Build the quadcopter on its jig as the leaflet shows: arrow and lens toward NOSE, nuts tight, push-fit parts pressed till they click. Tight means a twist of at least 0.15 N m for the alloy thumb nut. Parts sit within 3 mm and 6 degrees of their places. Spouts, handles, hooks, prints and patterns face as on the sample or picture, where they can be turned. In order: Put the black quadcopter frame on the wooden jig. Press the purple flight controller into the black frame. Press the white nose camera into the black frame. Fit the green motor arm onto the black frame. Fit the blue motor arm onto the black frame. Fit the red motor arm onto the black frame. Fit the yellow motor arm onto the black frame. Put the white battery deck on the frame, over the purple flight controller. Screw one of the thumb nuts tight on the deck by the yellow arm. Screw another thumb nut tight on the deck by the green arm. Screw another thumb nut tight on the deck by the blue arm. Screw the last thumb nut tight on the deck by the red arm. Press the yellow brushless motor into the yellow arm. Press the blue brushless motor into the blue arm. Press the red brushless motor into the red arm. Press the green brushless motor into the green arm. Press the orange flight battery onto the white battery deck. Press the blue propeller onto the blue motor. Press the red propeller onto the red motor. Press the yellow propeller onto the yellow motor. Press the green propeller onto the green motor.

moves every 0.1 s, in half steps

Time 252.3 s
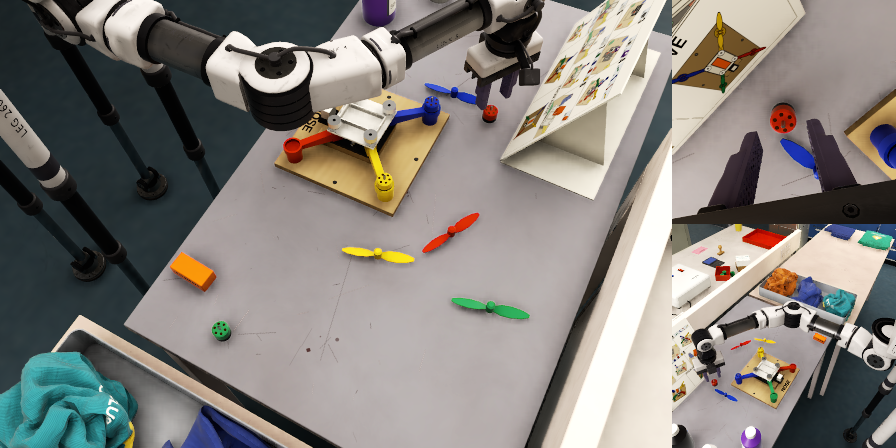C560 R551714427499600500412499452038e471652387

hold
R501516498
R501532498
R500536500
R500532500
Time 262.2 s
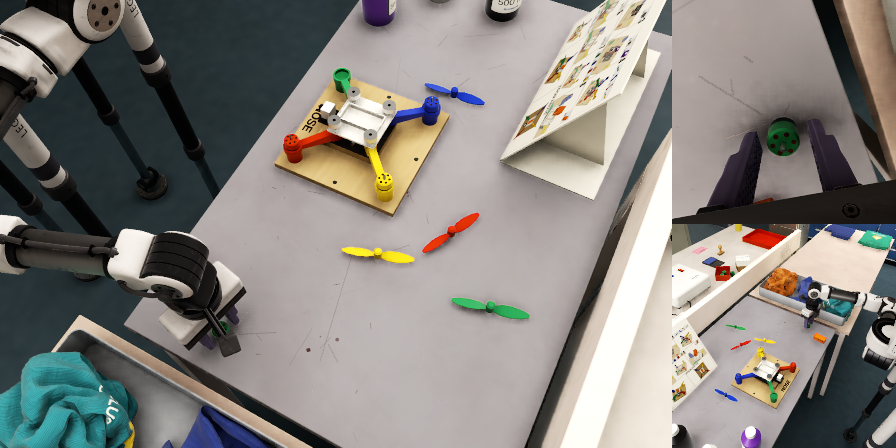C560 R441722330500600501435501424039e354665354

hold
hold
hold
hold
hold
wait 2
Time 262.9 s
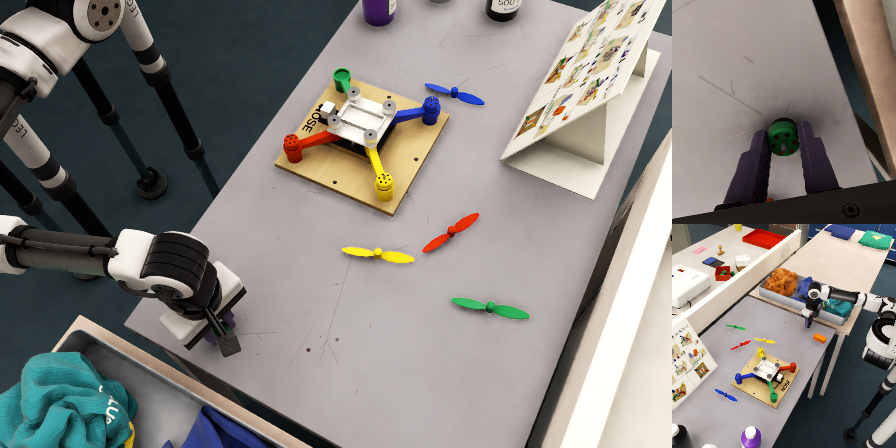C560 R441722330500600501435501424023e354665354

R501480503
R503462508500498500500
R513456535e507476494
R525458565e508478493
R536460589e518482489
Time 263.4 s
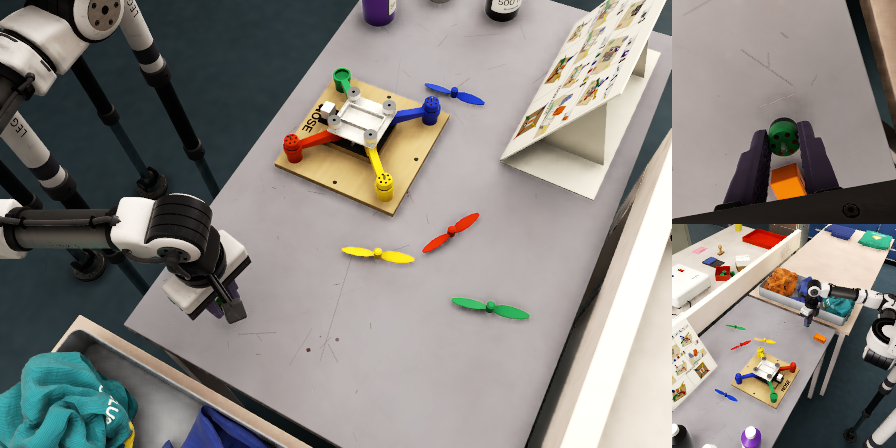C560 R445712340500600500435500424023e355661353

R544462606e532488484
R546466616500502500500e547484480
R547468618
R547470618
R548470621
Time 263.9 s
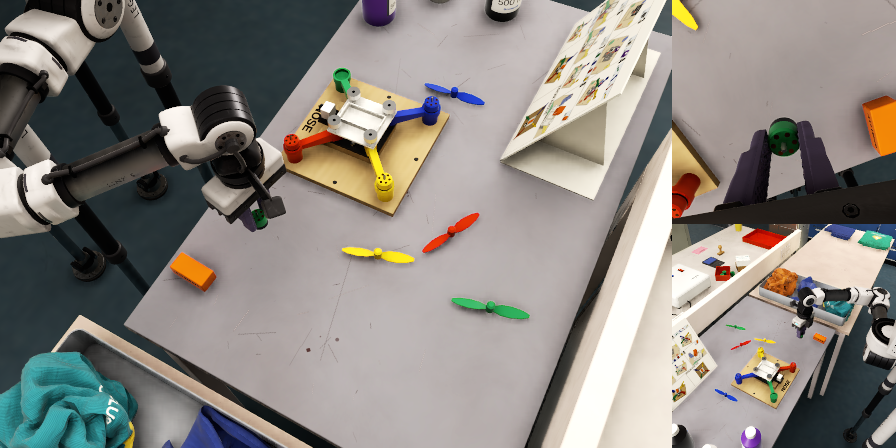C560 R457703371500600500435500424023e369657347

R548472621502502501500e596478478
R548474619
R548476621
R548478621501502498500e623474500
R548488621e631470512
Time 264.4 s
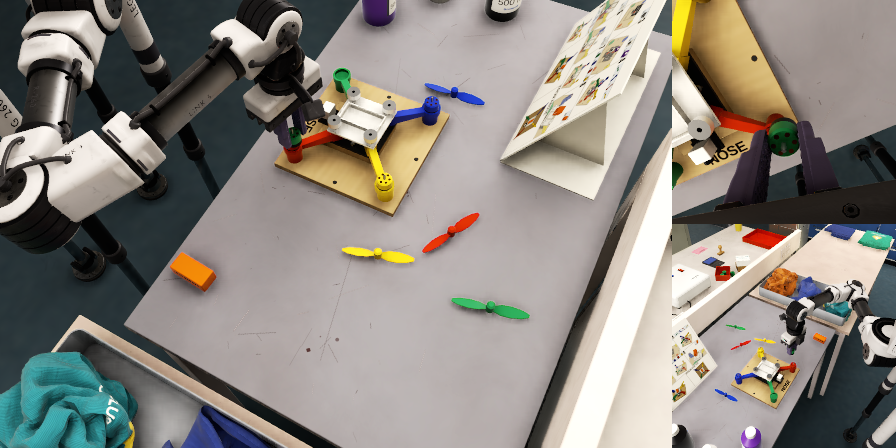C560 R470697403500600500433499426023e399651344

R548500621
R548510621503502499500
R548518619
R545522613
R541524603e607500558
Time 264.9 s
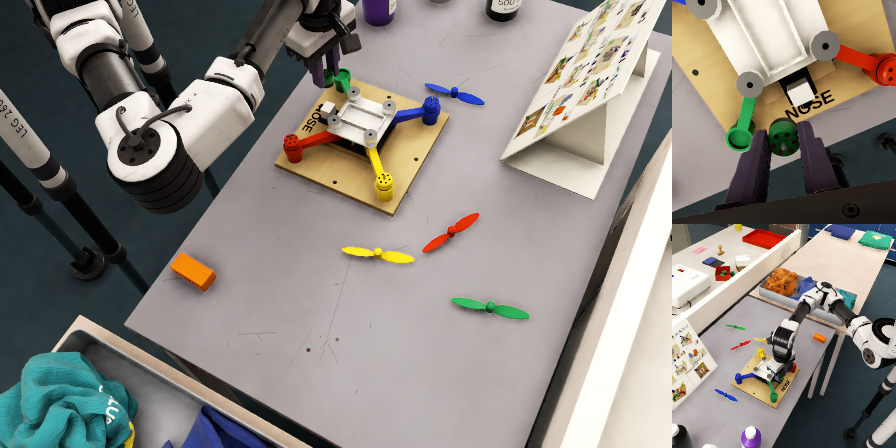C560 R482701435499600500433499426023e436648354

R534528584500502500500e587500556
R525532565e563506545
R515534535
R507532510
R500520500
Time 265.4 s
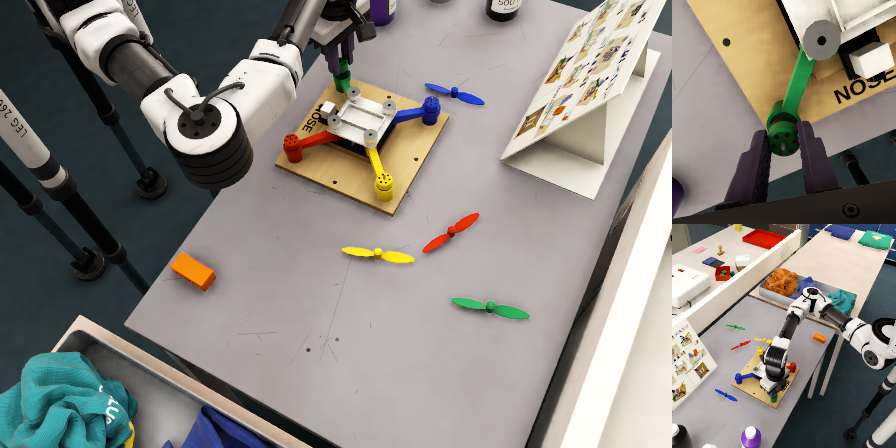C560 R486709447499600500432499427023e450650364

hold
hold
R501500498
hold
hold
R500502500
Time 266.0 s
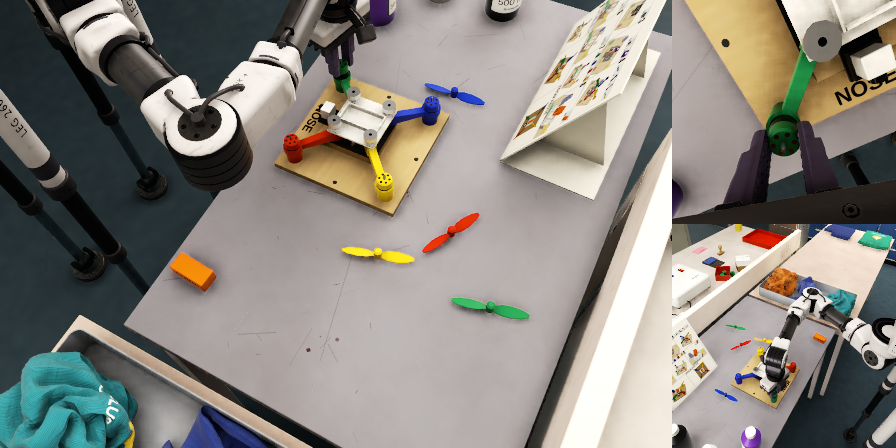C560 R486709446499600500432499427023e450651364

R500506500
R500510500
R500512500
R500510500
R500508500
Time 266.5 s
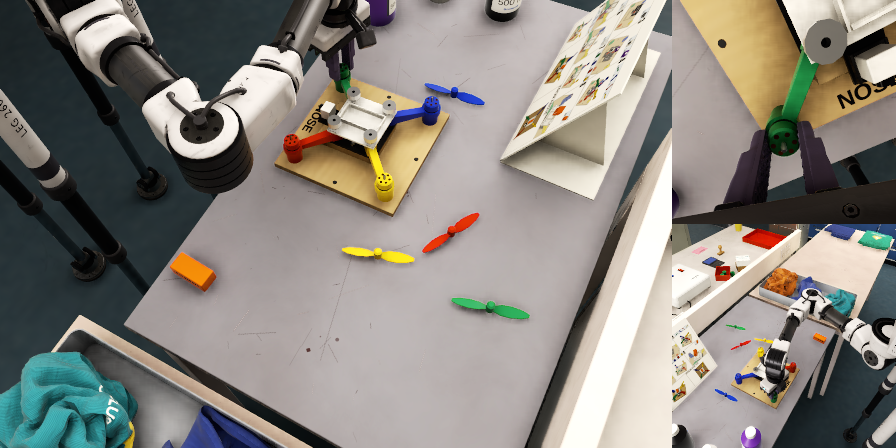C560 R486712446499600500432499427023e450652364

hold
hold
R500512500
R500522500
R501530498
R501536498500500500500
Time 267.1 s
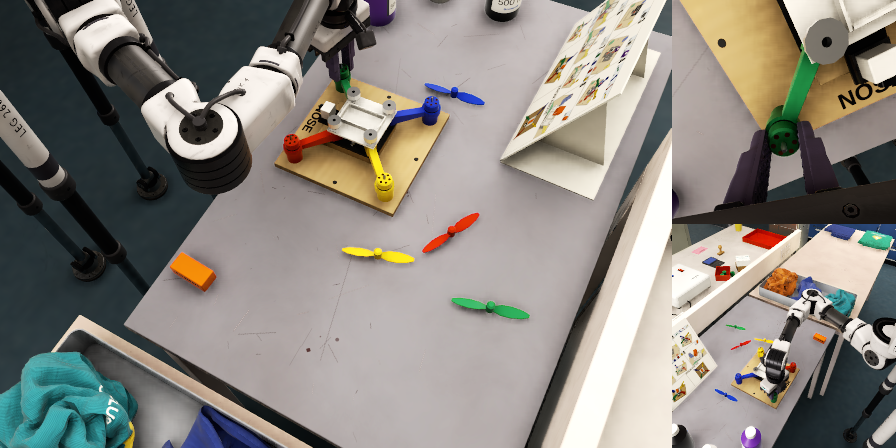C560 R486712447499600500432500427023e450653364

hold
hold
R501520498
R501506498500500500510
R501502498
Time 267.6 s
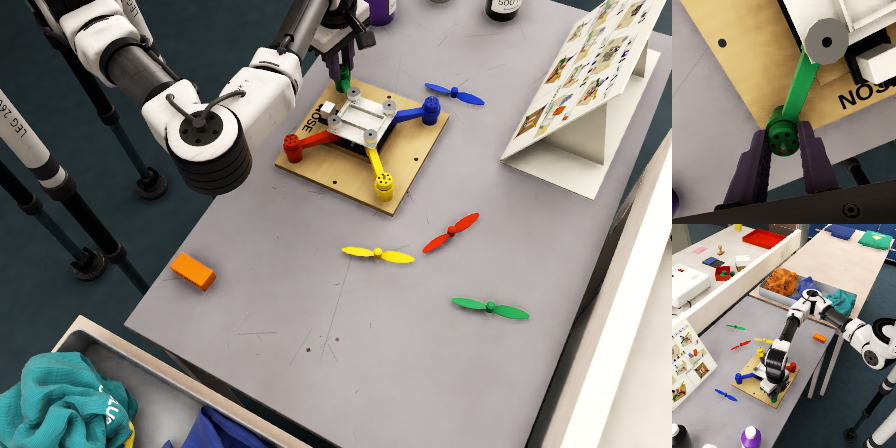C560 R486712447500600501432500427023e450653363

R500502500500500500500
R500500500
R500496500
R500478500500498500500
R497460497500498500511e496472498
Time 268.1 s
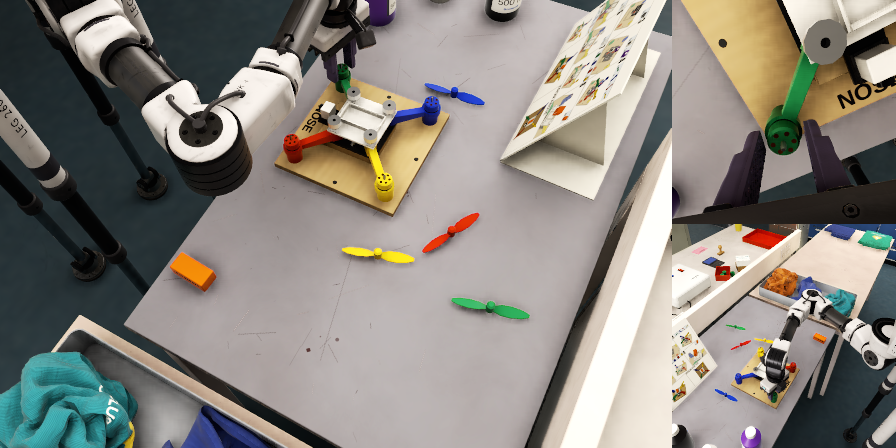C560 R486710446500600501433500426033e450653363

R488450479500498500500
R472450456500496500500
R454462428
R440476406499496502500
R433488396499494502500e368500437
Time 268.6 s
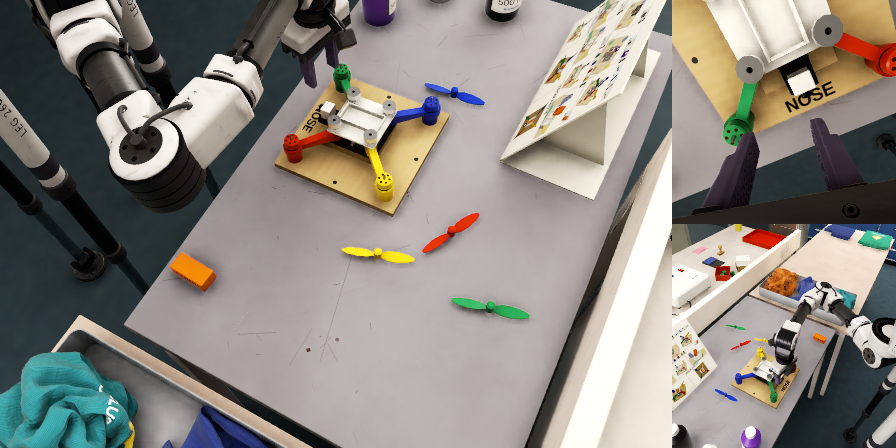C560 R477699432500600501435500424044e433648353

R432492394500494500500
R431494393499494502500
R431498393499494502500
R431506393499494502500e340522488
R431512393499494502500e339500505
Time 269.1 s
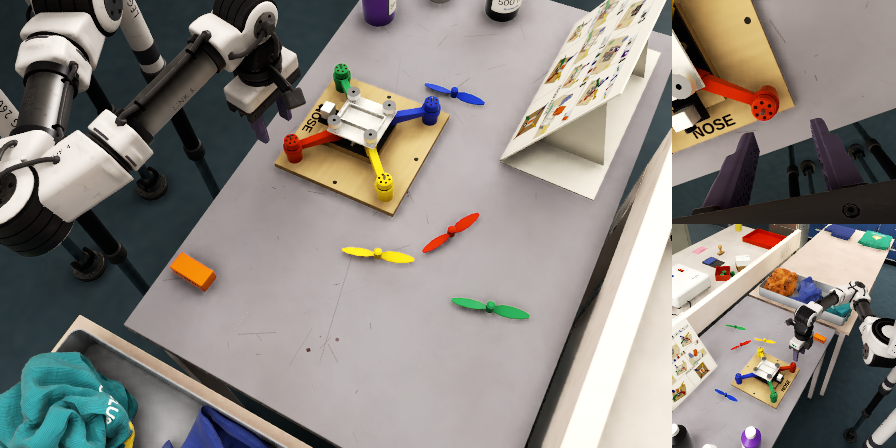C560 R459698403500600501439501421044e392652344

R432518394499492502500e341486519
R432522394498492499500e352500533
R432526394498494499500
R433528396500494500500e382528549
R437530403e402520550
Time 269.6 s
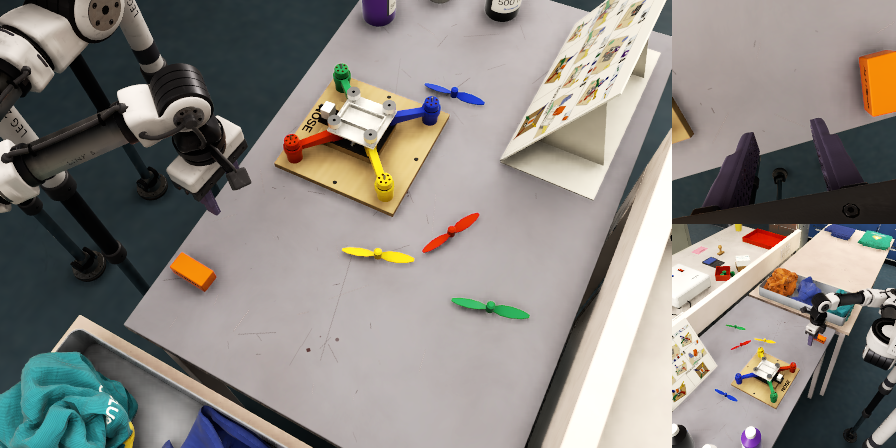C560 R441704375501600501444502417044e353655354

R443530410499496502500e427516543
R451528425e448514536
R461528440e461514528
R474526457498498499500
R484526473
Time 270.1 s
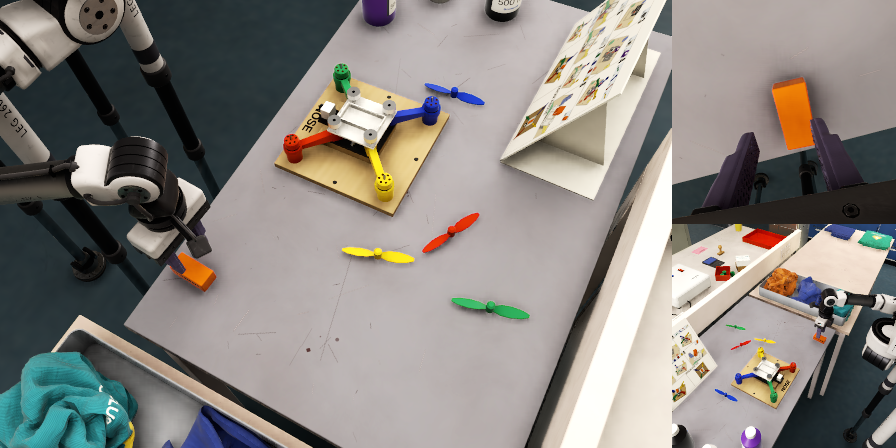C560 R429712357501600501447501415044e338660363

R492516488
hold
hold
hold
R502512501
R500522500
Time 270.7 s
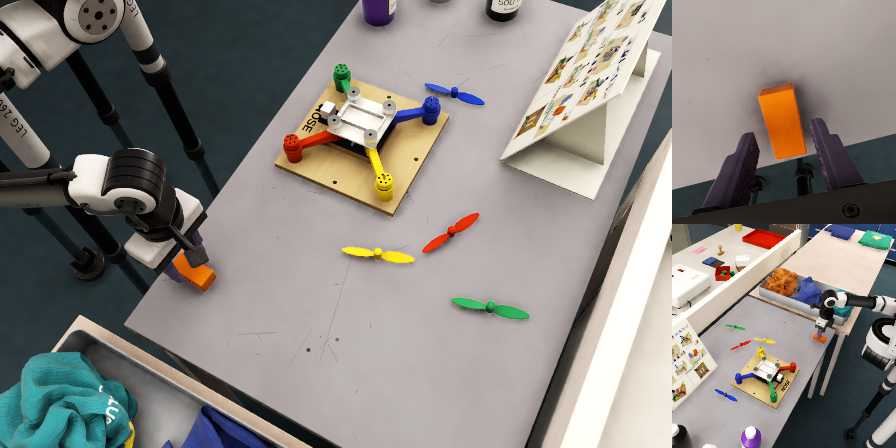C560 R428715355501600501447501415044e337661364

R500526500
R500526500
R500520500
R500514500
R500508500
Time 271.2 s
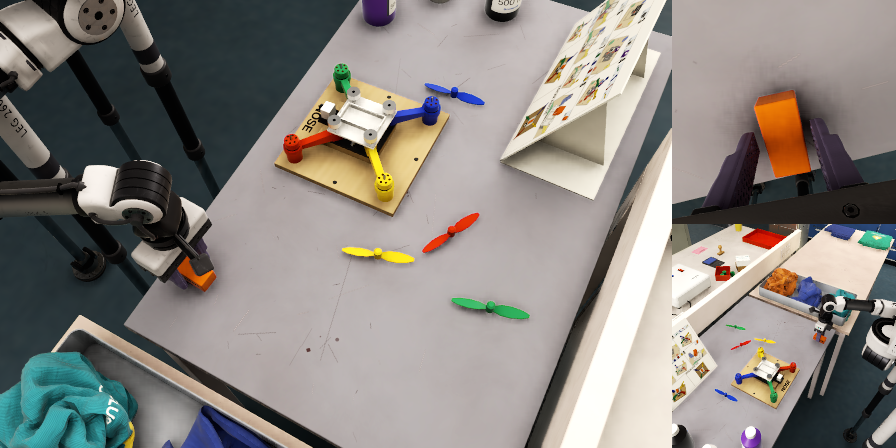C560 R428721355501600501447501415044e337664364

hold
hold
R500500500500500500460
R500500500500500500460
R500500500500500500460
hold
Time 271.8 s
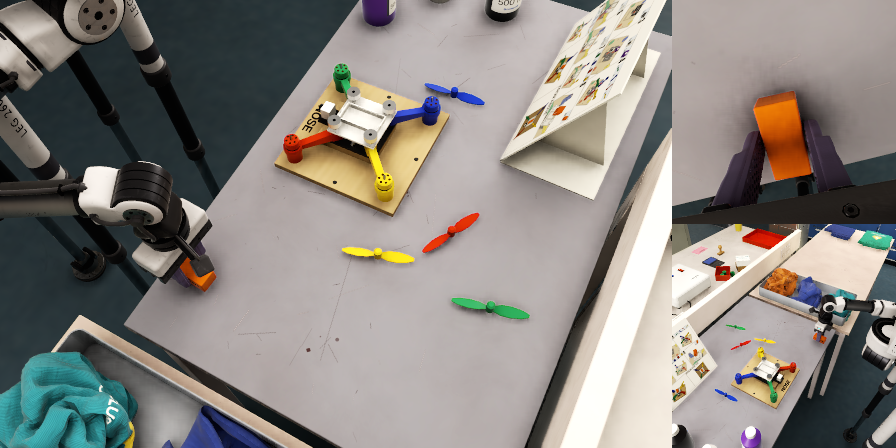C560 R428721355501600501447501415030e337664364

R500500500500500500465
hold
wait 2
R500482500
R505462504500498500500
R523452522e523472480
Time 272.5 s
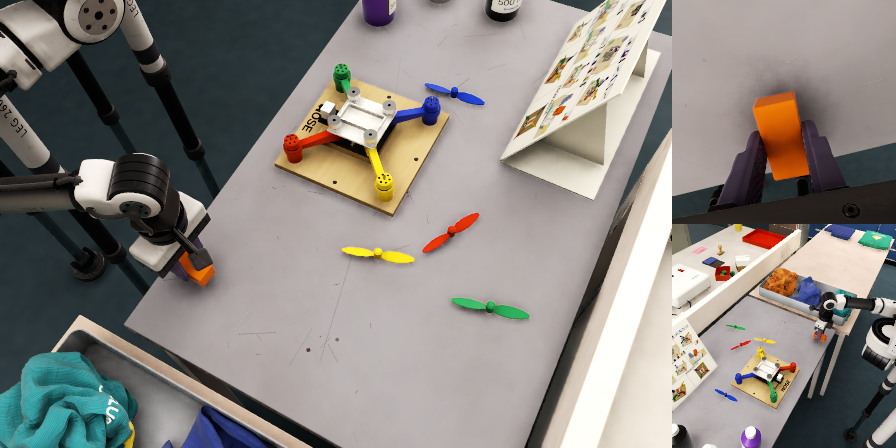C560 R429716356501600501447501415030e338663364

R547452542500498500500e543472465
R567456560e571474451
R580458575500498500500
R587460580500496500500
R590462581
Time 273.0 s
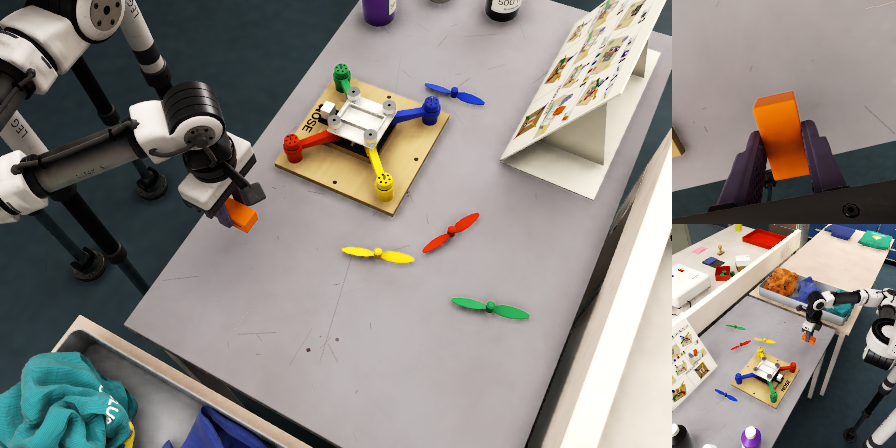C560 R448704374500600500449500414030e358656351

R591464584e634470458
R591466584500498500500
R591470584500496500500
R591474584e641476495
R593474585501498498500e640474507
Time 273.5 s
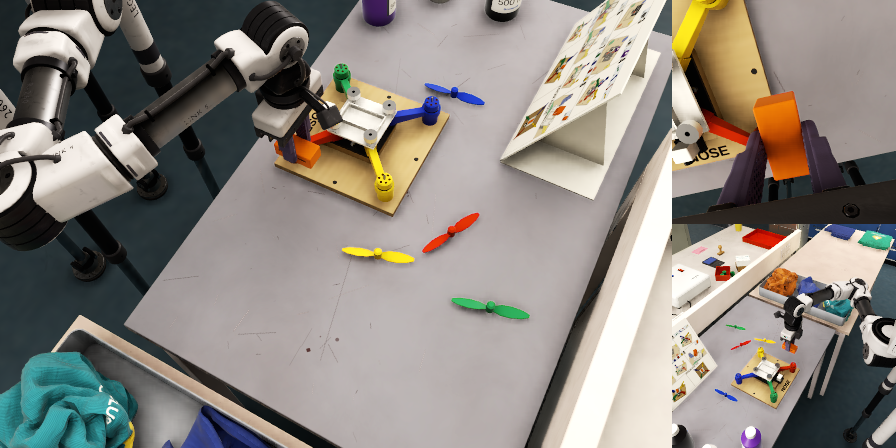C560 R473696396499600500451499413030e397648344

R591478584501496498500e636472521
R587492580
R579508572
R564520556
R547530542
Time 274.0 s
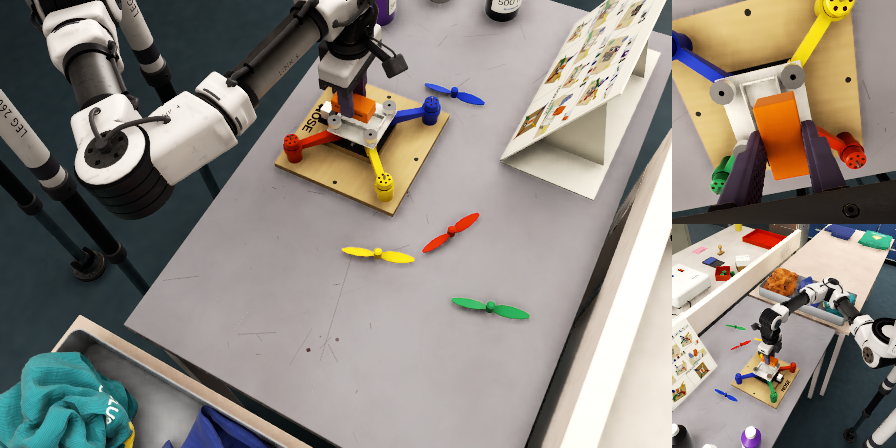C560 R493697415499600500452499412030e429645351

R525534523
R508534506e507510503
R500520500
hold
hold
